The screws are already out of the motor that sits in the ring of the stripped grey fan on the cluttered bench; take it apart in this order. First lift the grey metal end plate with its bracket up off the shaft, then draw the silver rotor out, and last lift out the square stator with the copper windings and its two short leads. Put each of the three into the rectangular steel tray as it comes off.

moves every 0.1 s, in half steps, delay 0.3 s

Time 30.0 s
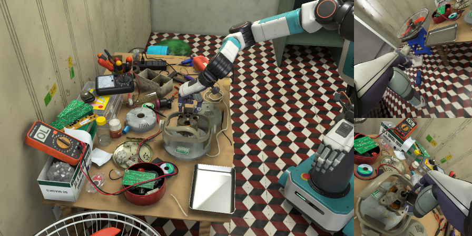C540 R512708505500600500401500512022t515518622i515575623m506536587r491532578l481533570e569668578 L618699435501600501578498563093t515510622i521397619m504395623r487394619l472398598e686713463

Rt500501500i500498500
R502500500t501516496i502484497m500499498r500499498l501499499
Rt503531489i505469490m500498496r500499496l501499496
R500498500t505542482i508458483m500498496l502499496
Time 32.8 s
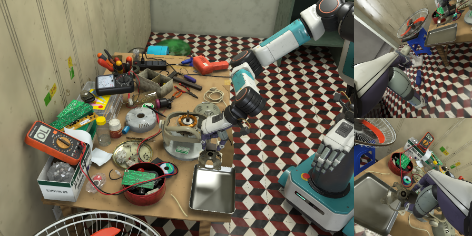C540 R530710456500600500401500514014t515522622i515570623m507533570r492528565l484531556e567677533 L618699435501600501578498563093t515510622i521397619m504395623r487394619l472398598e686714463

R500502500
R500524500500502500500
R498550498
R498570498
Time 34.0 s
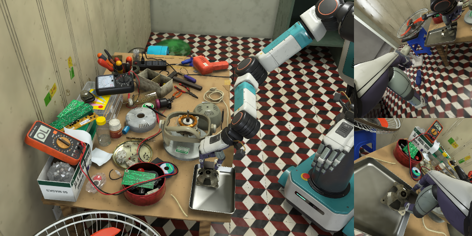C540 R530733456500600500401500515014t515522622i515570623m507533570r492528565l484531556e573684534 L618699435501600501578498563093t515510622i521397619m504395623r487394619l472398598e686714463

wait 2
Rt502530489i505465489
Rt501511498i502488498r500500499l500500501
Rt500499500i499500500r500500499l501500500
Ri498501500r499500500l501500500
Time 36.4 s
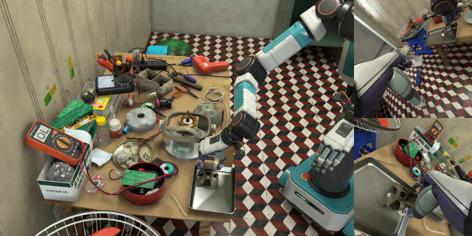C540 R529731456500600500401500515033t515512622i515583623m506536587r491531578l482531569e572684534 L618699435501600501578498563093t515510622i521397619m504395623r487394619l472398598e686714463

R500440500
R500452500
R500466500e490484497
R500484502
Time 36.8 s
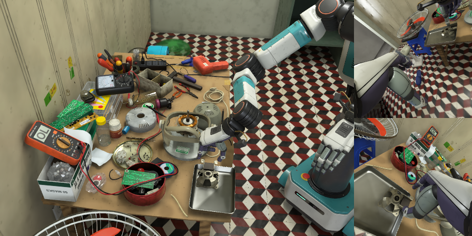C540 R529720456500600500401500515033t515512622i515583623m506536587r491532578l482532570e570681534 L618699435501600501578498563093t515510622i521397619m504395623r487394619l472398598e686714463

hold
hold
hold
R502498500
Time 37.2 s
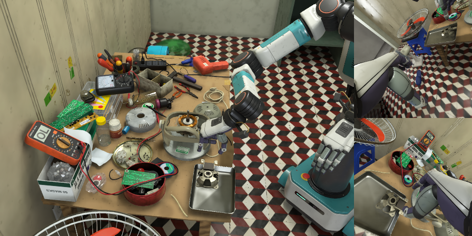C540 R529712456500600500401500515033t515512622i515583623m506536587r491532578l482532570e568678534 L618699435501600501578498563093t515510622i521397619m504395623r487394619l472398598e686713463

Ri500501500m500501501
Rt500495501i502506499m499506511
Rt500488501i502513498m499526529
Rt500482500i505517497m499548534
Rt500483499i504514497m501554524
Ri506508498m501542508
Rm501526500
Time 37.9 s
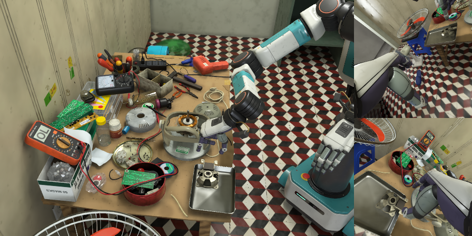C540 R529712456500600500401500515045t515507623i517590622m505543600r491532578l482532570e568678534 L618699435501600501578498563093t515510622i521397619m504395623r487394619l472398598e686713463

hold
hold
R499476506496500500500t500504500i500497501m500493500
R495450513490500501500t500508500i500494502m500488500
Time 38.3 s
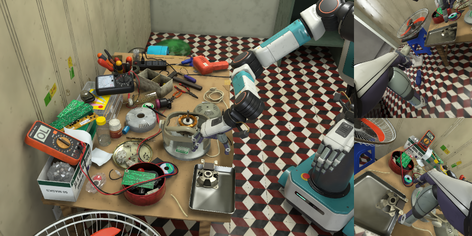C540 R529712456500600500401500515093t515490622i523603619m506600623r491532578l482532570e568678534 L618699435501600501578498563093t515510622i521397619m504395623r487394619l472398598e686713463

R491430527482500504500t500510500i500491502m500487500
R488422539476500504500t500511500i500490502m501489500
R483436550472500503500t500511500i500491502m501490500e489488577
R482458558470500503500t500511500i500492501m500489500e499492593
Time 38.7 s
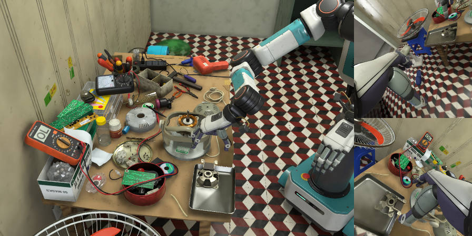C540 R529707457500600496401500515091t515494622i524601620m506598623r491532578l482532570e567677536 L618699435501600501578498563093t515510622i521397619m504395623r487394619l472398598e686713463

R478476562468498503500t500510500i500491501m500489500e512498603
R478488564466498505500t500508500i500490500m500489500e521496611
R477502571466500505500t500506500i500490500m500489500
R473508575468500503500t500506500i500489500m500489500
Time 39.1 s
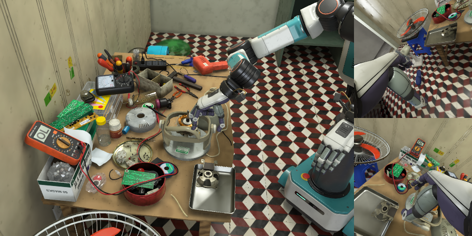C540 R525693467497597476401500515065t515507622i524589623m507584623r491532578l482532570e565675552 L618699435501600501578498563093t515510622i521397619m504395623r487394619l472398598e686714463

R473510577468498503500t500506500i500489500m500495500
R473512575466498505500t500507500i500489500m500495500
R473512575466498505500t500508500i500495500
R475510571468498505500t500508500i500496500
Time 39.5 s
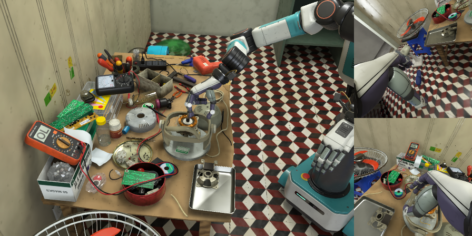C540 R520693481494588452401501514042t515516622i524576623m506570623r491532578l482532570e572673578 L618699435501600501578498563093t515510622i521397619m504395623r487394619l472398598e686714463

R481508556474500503500t499504500i500498500e530454559
R488506539482500502500t499505500
R494504519t500505498i500497499m500497499
R499502506498500500500t502516495i499491498m500492497r500499496l501500498
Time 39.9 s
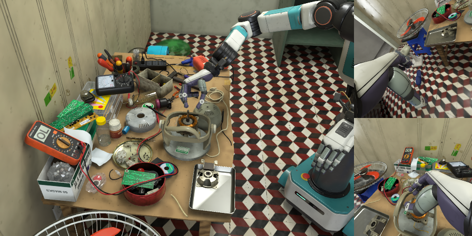C540 R514695497492573432401500512027t516525622i524567623m506566623r491532578l482532570e582663600 L618699435501600501578498563093t515510622i521397619m504395623r487394619l472398598e686714463

Rt500501500i499500500m500501500r500500499l501500500
Rt501507498i499497499m500498499r500499498l501500499
Rt499494502i501505501m500504502r500500501l500500502
Ri501503501
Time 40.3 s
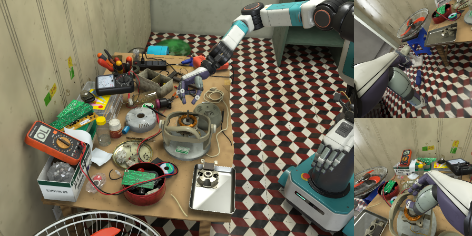C540 R512695502492567426401500512015t515532620i524562622m506562622r491531578l482532570e584659604 L618699435501600501578498563093t515510622i521397619m504395623r487394619l472398598e686714463

R500500500m500503501
R500502500
hold
hold
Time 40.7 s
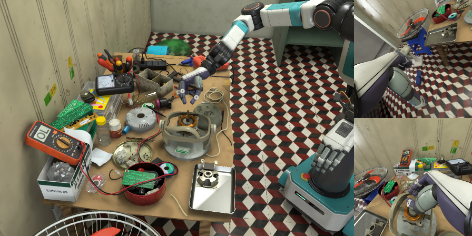C540 R512695502492567426401500512016t515533621i524564623m506564623r491531578l482532570e584659604 L618699435501600501578498563093t515510622i521397619m504395623r487394619l472398598e686714463

hold
R499520494
R499540488
R499544490
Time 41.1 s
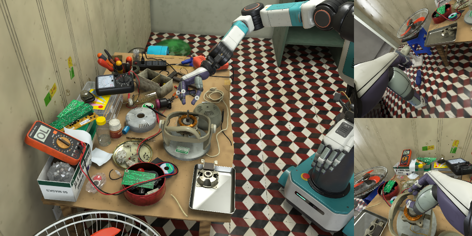C540 R512696502492567426401500512019t515531621i524565623m506565623r491531578l482532570e584659604 L618699435501600501578498563093t515510622i521397619m504395623r487394619l472398598e686714463

R500538498
R500532500
R500526500
R502512500
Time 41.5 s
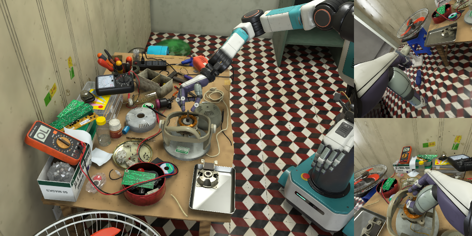C540 R511703500492567426401500512019t515531621i524565623m506565623r491531578l482532570e585665602 L618699435501600501578498563093t515510622i521397619m504395623r487394619l472398598e686714463

hold
hold
hold
hold
